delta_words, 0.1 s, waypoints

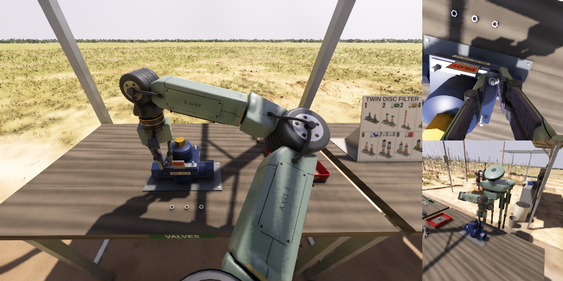R -154 332 350, 3 100 3, -97 4 -24, 19. Base. Camera 465, 0 58 81, 100 0 0

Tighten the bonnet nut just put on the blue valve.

R down 1 ccw 1 close 19 B500500500
